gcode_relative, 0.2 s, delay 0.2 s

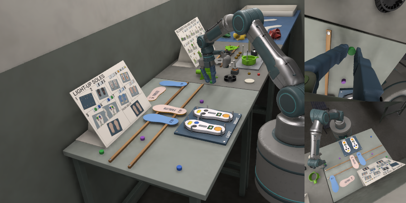R 598 -271 853, -17 -4 -99, -97 -19 17, 20. Base. Camera -283 1122 1594, 63 -62 -46, -73 -67 -10

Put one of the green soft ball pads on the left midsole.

G91 G1 X-20.2 Y48.9 Z7.9 A-0.1 B-0.3 C0.9 S16.1
